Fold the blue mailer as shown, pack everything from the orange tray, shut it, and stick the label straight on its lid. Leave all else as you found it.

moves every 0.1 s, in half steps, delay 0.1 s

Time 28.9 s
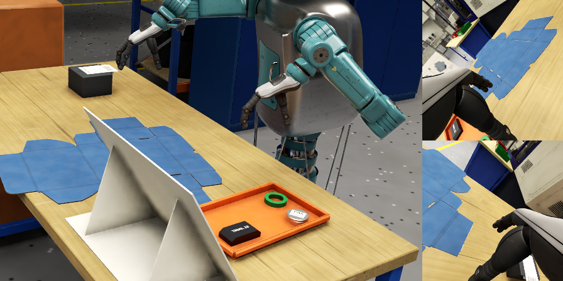C523 R459649725500600500403500476096t515488623i521606624m504606625e488618803 L550652639500600500597500525096t515512623i521394624m504394625e630647654

hold
B500502505
B499507519
B498513537
B497518552
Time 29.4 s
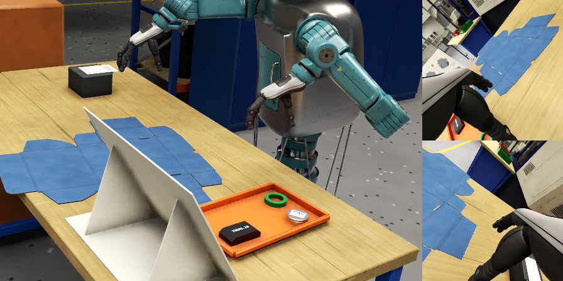C523 R461649719500600500404500472096t515488623i521606624m504606625e488618799 L556652636500600500596500528096t515512623i521394624m504394625e634647653

B496521560
B496521561
B496519556
B497515544
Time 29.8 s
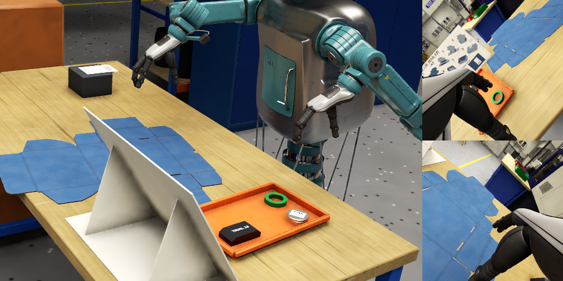C523 R478649687500600500410500455096t515488623i521606624m504606625e489618772 L585652622500600500589500545096t515512623i521394624m504394625e657647653

B499510527
B500504510
hold
hold
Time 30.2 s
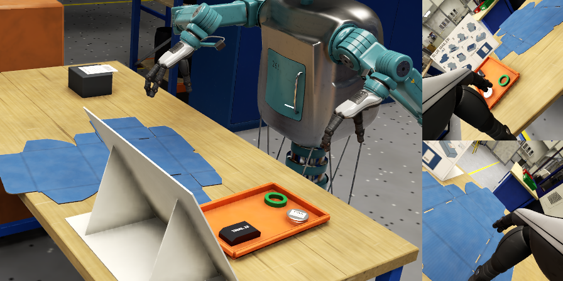C523 R485649675500600500414500449096t515488623i521606624m504606625e491618758 L597652618500600500586500551096t515512623i521394624m504394625e670647655

hold
hold
hold
hold
E496502
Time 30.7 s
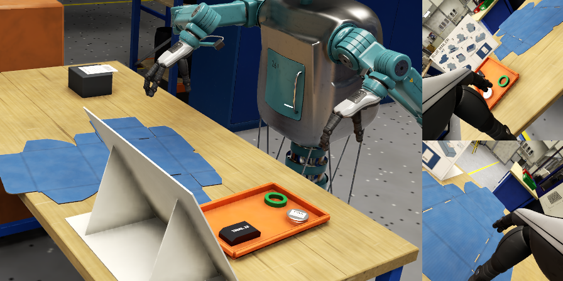C523 R485649676500600500414500449096t515488623i521606624m504606625e491618758 L597652618500600500586500551096t515512623i521394624m504394625e669647655

E476512
E447526
E421538
E413542
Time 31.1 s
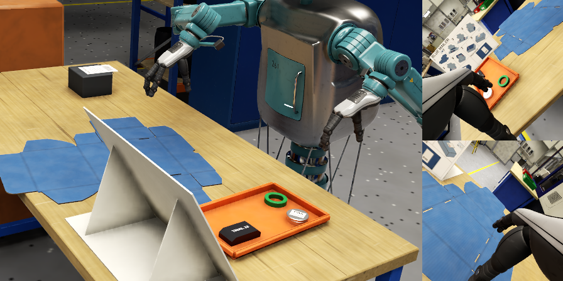C523 R485649675500600500414500449096t515488623i521606624m504606625e491618758 L597652618500600500586500551096t515512623i521394624m504394625e669647655

E427535
hold
hold
hold
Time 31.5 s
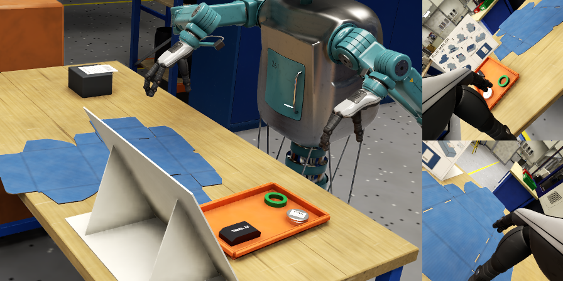C523 R485649675500600500414500449096t515488623i521606624m504606625e491618758 L597652618500600500586500551096t515512623i521394624m504394625e669647655

hold
hold
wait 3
Li499500500m500513500
Li496500500m500539491
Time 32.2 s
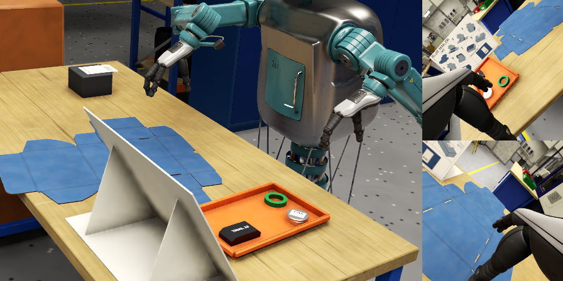C523 R485649675500600500414500449096t515488623i521606624m504606625e491618758 L597652618500600500586500551096t515512623i521394624m504394625e670647655

Li495500500m501556468
Li496500500m502545454
Lm502521461
hold
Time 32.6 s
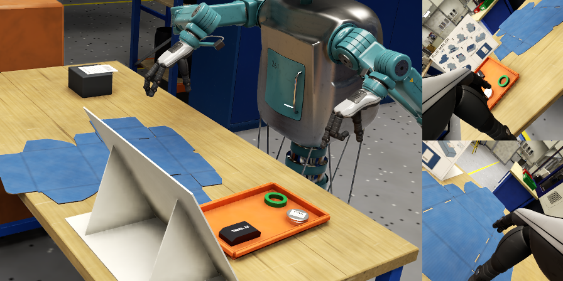C523 R485649675500600500414500449096t515488623i521606624m504606625e491618758 L597652618500600500586500551072t515512623i516395624m505455586e669647655

hold
hold
hold
Ri498500500m500487500
Ri496500500m500461491
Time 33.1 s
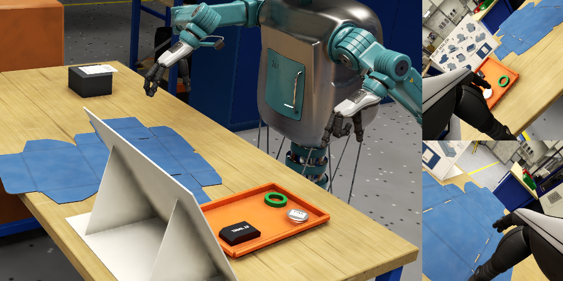C523 R485649675500600500414500449096t515488623i521606624m504606625e491618758 L597652618500600500586500551072t515512623i516395624m506456575e669647655

Ri495500500m501444468
Rm502455454
Ri498500500m502479461
hold
